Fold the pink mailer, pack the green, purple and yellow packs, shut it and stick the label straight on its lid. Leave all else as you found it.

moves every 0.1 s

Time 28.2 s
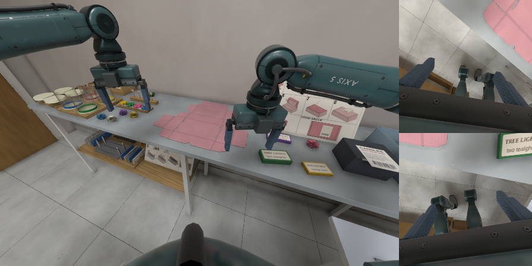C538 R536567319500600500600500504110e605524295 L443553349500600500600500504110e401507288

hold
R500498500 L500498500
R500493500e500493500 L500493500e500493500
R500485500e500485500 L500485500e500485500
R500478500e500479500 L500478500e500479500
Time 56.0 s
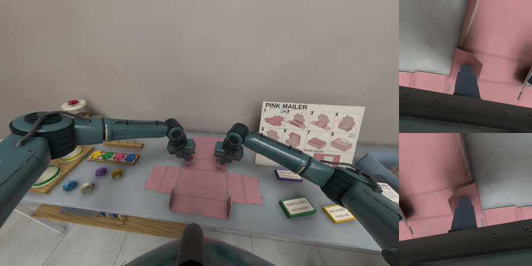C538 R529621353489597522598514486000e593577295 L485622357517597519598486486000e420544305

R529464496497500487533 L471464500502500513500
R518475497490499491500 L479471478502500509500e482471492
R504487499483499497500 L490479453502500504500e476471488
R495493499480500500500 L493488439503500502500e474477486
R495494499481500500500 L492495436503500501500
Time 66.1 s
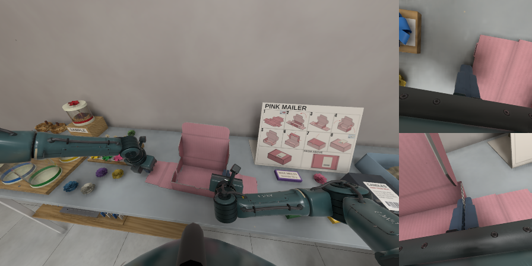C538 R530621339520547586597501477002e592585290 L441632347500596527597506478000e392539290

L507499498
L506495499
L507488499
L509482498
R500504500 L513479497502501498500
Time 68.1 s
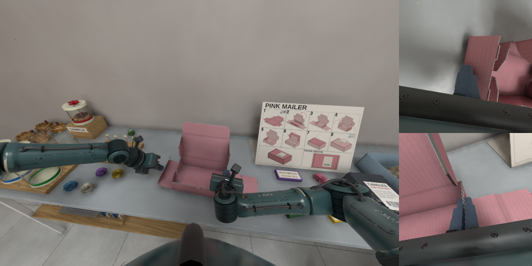C538 R530620339521548585597500476002e593584290 L459622343540585535591465480000e384542282

L514484498502499499508
L515486498502499499515
L516488499502500498500
L516491500502500498516
L518494501504498498500
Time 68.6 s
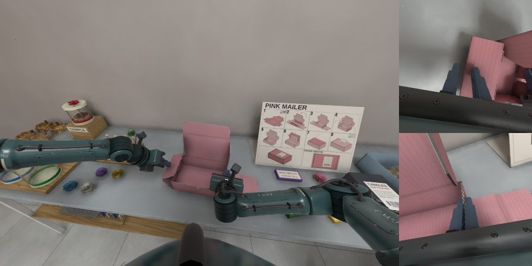C538 R531621339522548585597500475002e593584290 L466615342542582539591463480027e384541283

R499503501 L522497500506498498515
L524500500506498499500
L522505501505498502508
L518507501506498506500
L515508502507498510500
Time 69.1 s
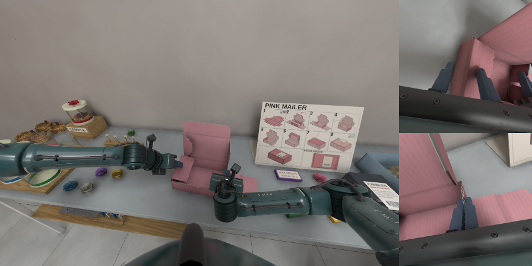C538 R531621339522548585597500475002e592584290 L476615341538579549592468479044e389546287

L512512504509498513500e524509520
L509516507510498515495
L505518509510499516500
L502520509508499516488
L499519510506499514500
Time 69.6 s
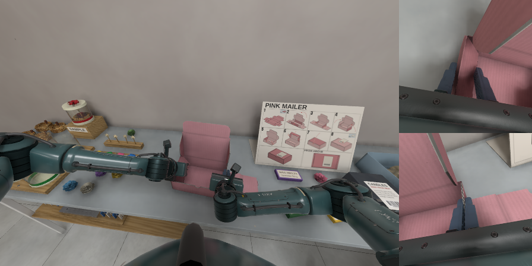C538 R530620339521548585597500476002e592584290 L480623344517577561597496478033e401550296

L497513508504500511489
L494506505503500509500
L492503504502499508490
L491503504501499505490
L492504504500499503490
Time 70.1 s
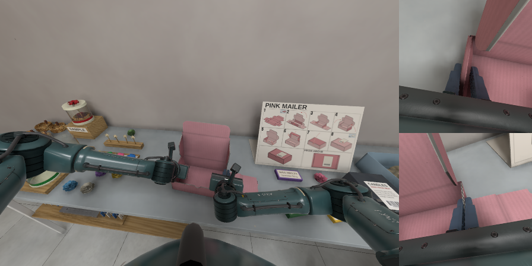C538 R530620339521548585597500476002e592584291 L478625345510577564597507477016e406552299

hold
hold
hold
hold
L496501503501498502496
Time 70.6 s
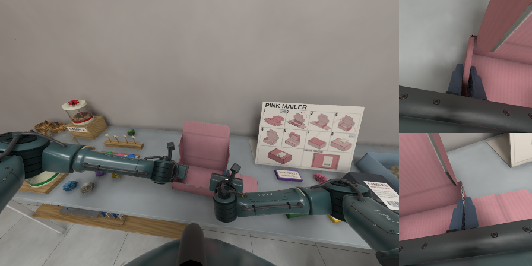C538 R530620339521548585597500476002e592584291 L478625346510577563597507477012e405552299

hold
hold
hold
hold
hold
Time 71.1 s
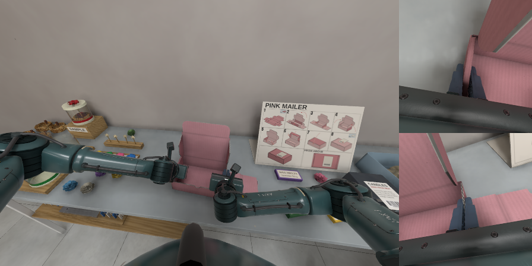C538 R530620339521548585597500476002e592584291 L478625346510577563597506477010e405552298

hold
hold
hold
L499505503e506501503
L500509502e508502504
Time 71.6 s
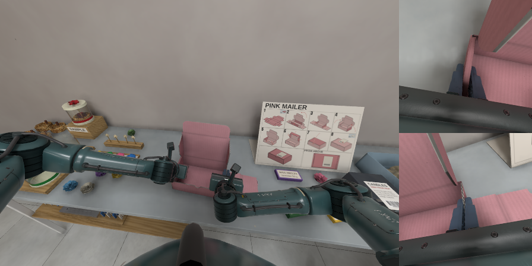C538 R530620339521548585597500476002e592584291 L478625346510577563597506477011e405552299

L500513502
L500517502
L500520501
L499522501500499503508
hold
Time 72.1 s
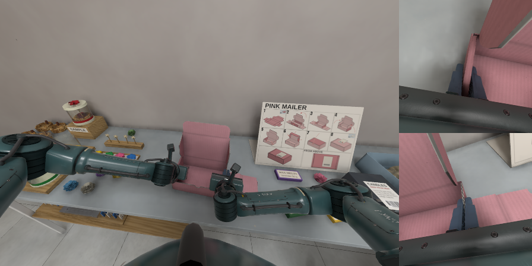C537 R530621340521548585597500476002e592584291 L478627347509576564597507478013e406553299

hold
L500516501500499502508
hold
hold
hold
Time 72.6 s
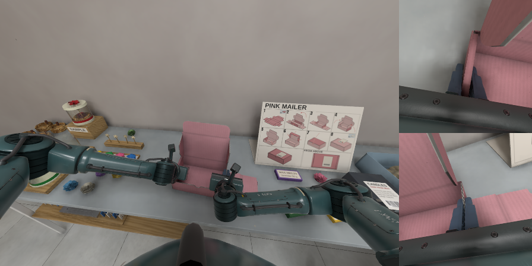C538 R530620339521548585597500476002e592584291 L478628346509577563597507478012e407553300

hold
R500503500502499500512 L500511501
R500501500 L500508501
R500494499497499500500 L500507501
R500485497492498501500
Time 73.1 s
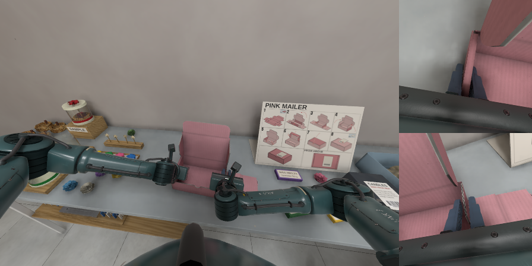C538 R530620339520550584597500476014e593583291 L478628346509577563597507478012e407553299

R499477497489497503500
R502478495488498503486
R517487485484499502500e521483496
R534496474480500502500e536480485
R543502469478500503500e544478475
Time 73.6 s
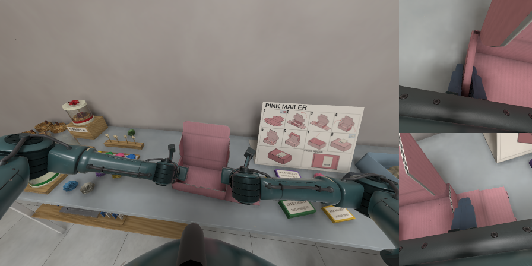C538 R539611330515573566598499480000e603576289 L478628346509578563597507478012e407553299

R544506470477501503500
R544515478477501503500
R545524487477501503500
R544532495478501502500
R538534500479501502500
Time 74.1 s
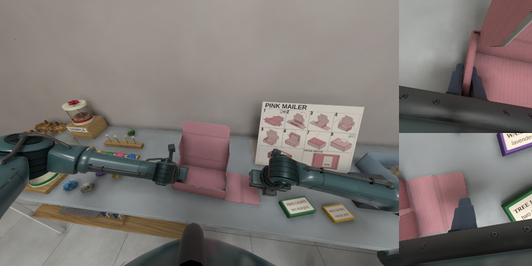C538 R562622321511594532598495479000e622565273 L478628346508578563597507478012e406553299

R524527501486500502500
R509518501
R501513500
R500512500
R500508501
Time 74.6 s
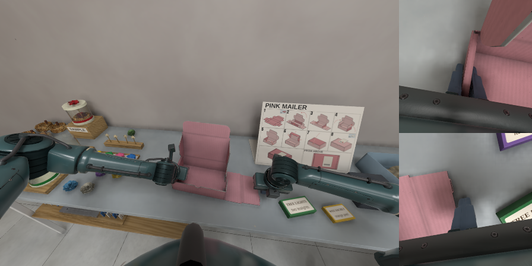C538 R566630322510596525598495480000e623565270 L478628346508578563597507478012e407553299

hold
hold
R496502499500501500500
R492501498
R489501499
R489500501
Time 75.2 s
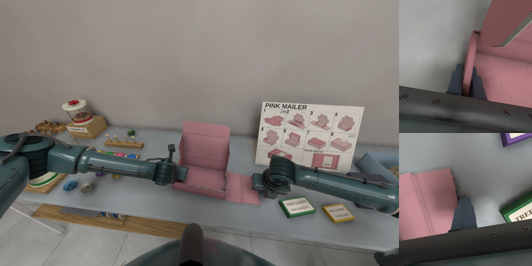C538 R563629321510596525598495479000e622566271 L478628346508578563597507478012e407553299

R493498502
R495495502500500501500
R493489502500500501500e499495505
R491482502
R487478503502499501500
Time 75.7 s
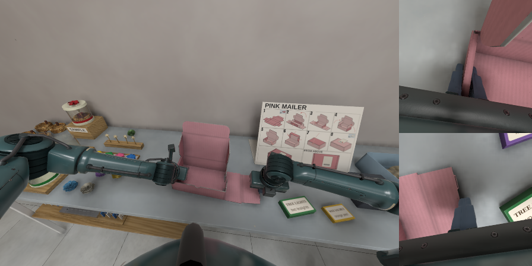C538 R562626321512596524597493478000e621566274 L477629346508578563597507478012e406553299

R483477504504499502500 L501507501
R480481505508500508500
R478487505510500515500
R474497506511500517500
R473506507510500517500
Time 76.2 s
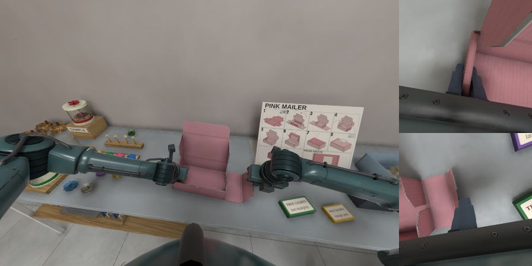C538 R553617323498593537597511478000e622565272 L478629346508578563597507478012e407553299

R480514505509501516500
R490520503507501514500
R495520501504500511500
R498515500502500507500
R499508500
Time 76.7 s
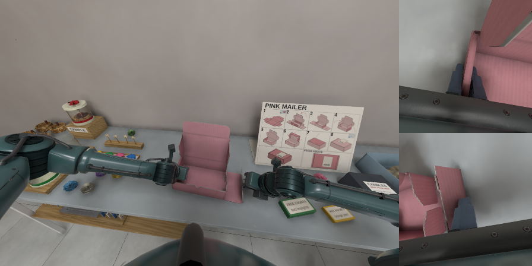C538 R547624324479586547592534480000e625567265 L478629346508578563597507478012e407553299

R498502501500500501500
R496494502500500501500
R494487502501500502500
R491483503502501501500
R489483504502501500510
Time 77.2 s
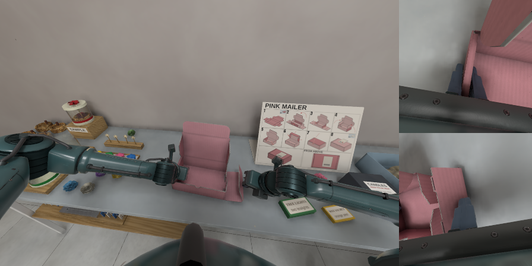C538 R546621325478585549591536480000e624567266 L478628346508578563597507478012e407553299

R486483505503501500508e493502514
R486485506503500500515
R485489506502500500500
R485491507503501501517
R484493509505502501500
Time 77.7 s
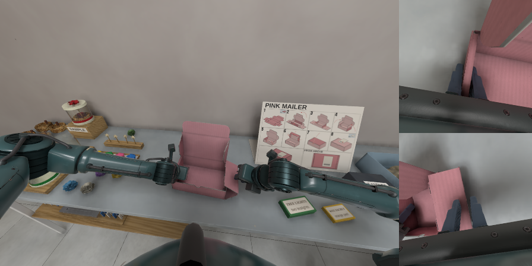C538 R540614326478583552591536480019e621568272 L478628346508578563597507478012e407553299

R481496510506502500515
R478500510505502498500
R479504510504502496508
R483506510503502492500
R487507509503502489500
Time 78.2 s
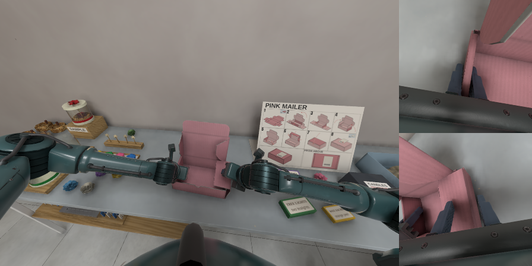C538 R530613330482578559591536480044e610576281 L478628346507578563597508479013e407553300

R490510509503502485500
R494514509503502483495
R497517509502501482500
R500518509501500483489e476504515
R503516508500500486500e482500512
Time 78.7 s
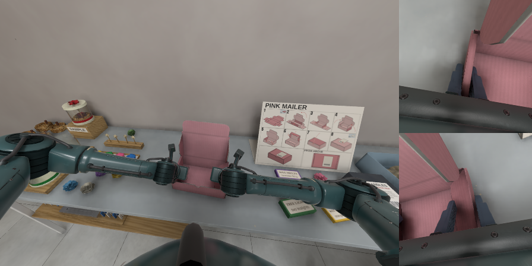C538 R527620335508577563597507479033e596581291 L478628346507578563597508479013e407553300

R505513506498500489490e488500508
R507508503498500491489
R508505502498500493490
R509505501499501495490
R508505501499501497490
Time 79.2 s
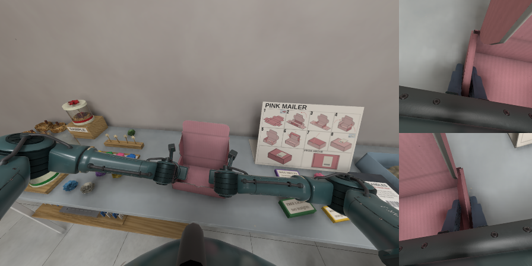C538 R529622336518576562598494480019e593581293 L478628346507578563597508479013e407553300

hold
R506506502
hold
hold
R505505502499502498492
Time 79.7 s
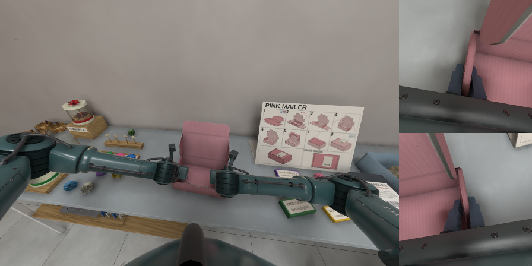C538 R529623336518576562598493480014e594581293 L478628346507578563597508479012e407553300

hold
R504505502500502497496
hold
hold
hold
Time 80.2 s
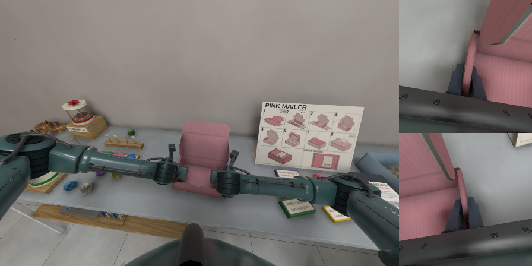C538 R530623336517577562598494480011e594581292 L478628346507578563597508479012e407553300

R504505502500502497500
hold
hold
hold
hold
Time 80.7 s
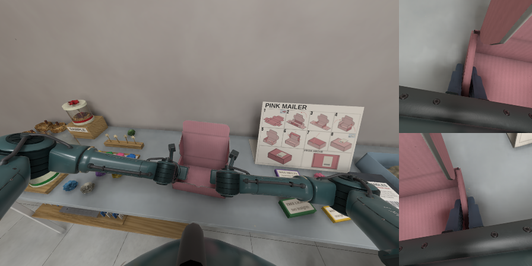C538 R530623336518577562598493480011e594581292 L478628346507578563597508479012e407553300

hold
hold
hold
hold
hold
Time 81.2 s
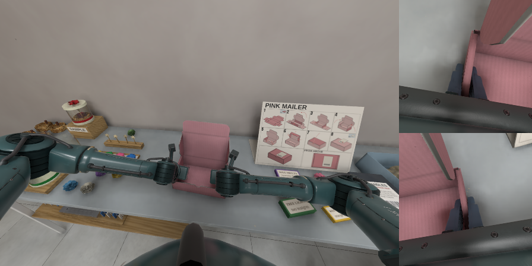C538 R530623336518577562598493480010e594581292 L478628346507578563597508479012e407553300

hold
R501509503
R500514503
R500518503
R500521503499501498508
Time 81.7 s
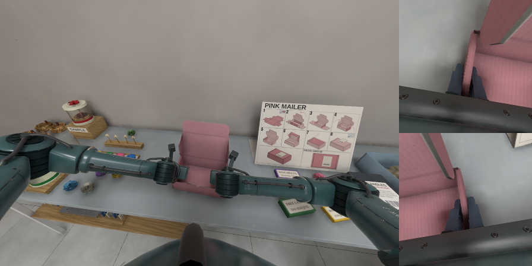C537 R530624336517576563598494480011e594581292 L477628347507578563597508479012e407553300

R500522502
R500520501498502498508
R499517501499502498508
hold
R499514502501501498508
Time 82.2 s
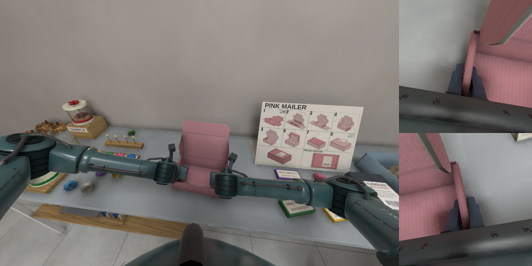C537 R530627336519577561598493479013e593583292 L478628347507578563597508479012e407553300

hold
hold
R499511503 L501506500
R499503503 L501502500502501501500
R499496503502500498514 L501497500502502501515
R499494503
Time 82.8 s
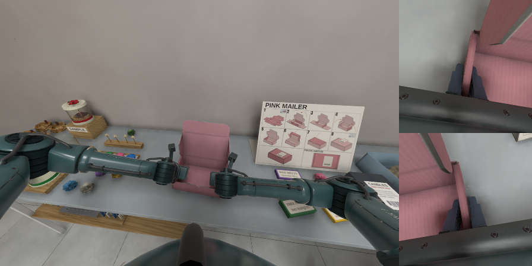C538 R530626335519577560598492480022e593582291 L478627346508578563597508478016e407552299

hold
L500499500
R500499499500501500500 L500499500500500499500
R498495496495501503500e502495502 L499495497495500499500
R497491492490501507500e506492501 L499491493489500498500
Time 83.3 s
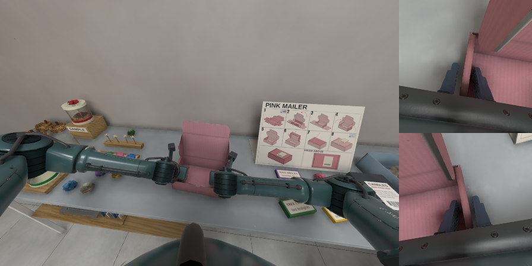C538 R529625335519578559597492479027e593582292 L478626345508579561597508477027e406551299

R497489491488501509500 L500488490485499497500
R497491491488500509500 L500490489485499497500e497482500
R497494494492500505500 L500494493491500498500
R499498498497500502500 L500498498
L500500500499500500500
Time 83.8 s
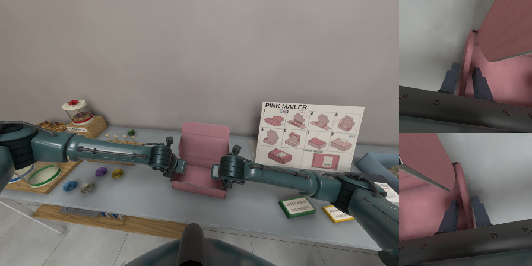C538 R528621332510588546598500479027e595580292 L477622341511588546597500477027e404545299

hold
hold
L500501500
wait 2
R501501500 L500502500
hold
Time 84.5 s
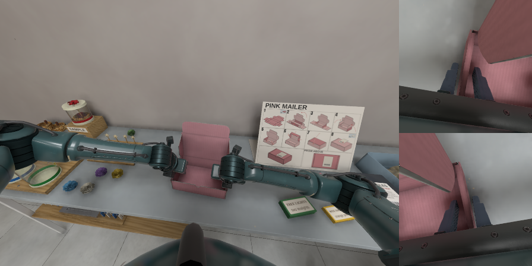C538 R528621332510588546598501479027e595580292 L478622342511588546597500477027e404545299

hold
hold
R499490499495500497500 L500489498497499505500
R498480497491500494500 L500479496494499509500
R497474497489500492500e483482522 L501473496493499511500
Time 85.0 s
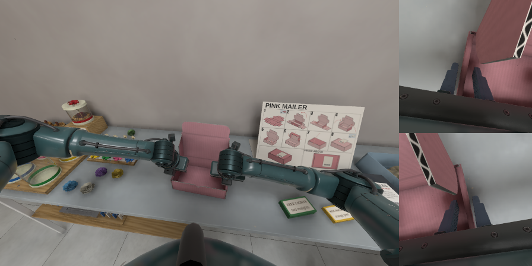C538 R528617331513590541598495479027e593578294 L478618341505591542597505478027e407541300

R498476496489500492473e485477522 L500476496493498511472
R499484498493500495500e491483514 L500484498495499507500
L500494499498500503500
R500500500
R500500500
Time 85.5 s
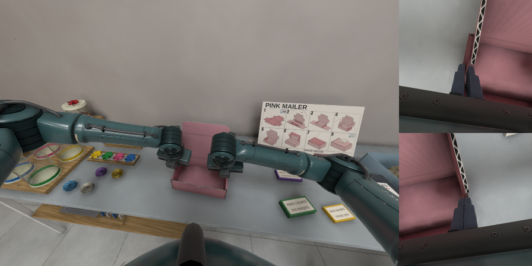C538 R527610330520593531597486480000e589571300 L478612340495593536597514478001e412536302

hold
R500501500 L500502500
R500507500e502496501 L500507500
R500514500e503494501 L500514500
R501519500e503498499 L500519500
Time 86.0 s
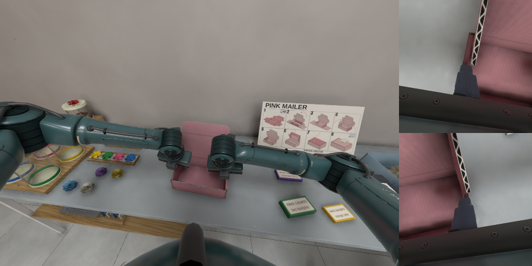C538 R527613330520593531597486480000e589570301 L478614340495593536597514478000e412537303

R500520500 L500521500
R501521500 L499522500
L499522500
hold
R501518500 L499520500
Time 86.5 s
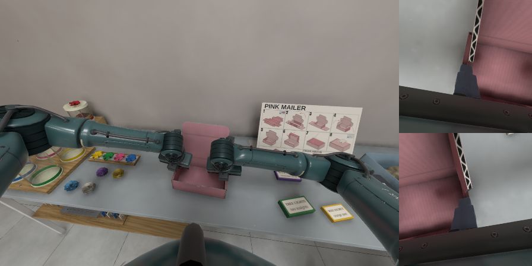C537 R527614332520592534597487479000e589570302 L478615342495592539597515479000e413539304

R501507500e502498501 L499509500
R501494498e503484506 L499497498
R499484488e502473509 L497486488
R500476478500502501540e503469508 L492478478500499499500
R517481473501513501540e516470501 L478481480500495497500
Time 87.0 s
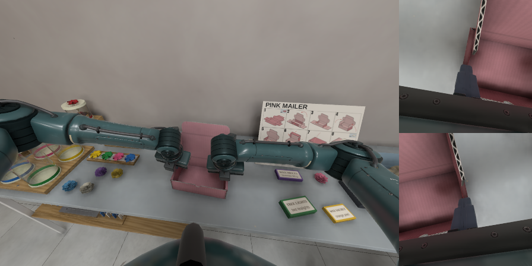C538 R527608326520593531597487479003e590561304 L476609335495593536597514479000e409534301

R539491475502526502540e529468492 L463491489499491495500
R552499479503533503540e537471483 L455497495499489494500
R555504481503534503540e540483475 L454498496499488494500
R556507482503534503540 L454497499499488494500
R555508482503534503540 L457497501499489494500e467499467
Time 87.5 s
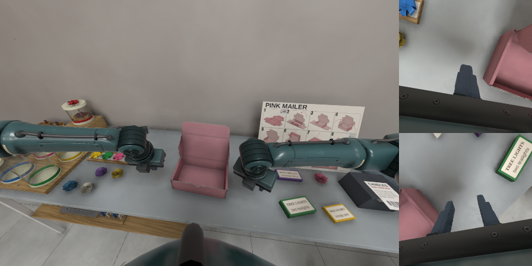C538 R551607314529593522573493432048e609550294 L455606332498594534600504497000e389534287

R554508482503534502532 L473499501500493496500
R554508481503533502500 L490500500
R554508481503533503500
R550507481502531503500
R532504487501520501500
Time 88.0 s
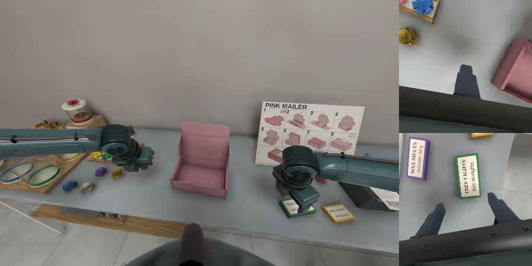C538 R579611304533594507522500402080e627549269 L447606332499594534600500504000e383534281

hold
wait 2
L500500500
R500501500500500500500
hold
L499499500
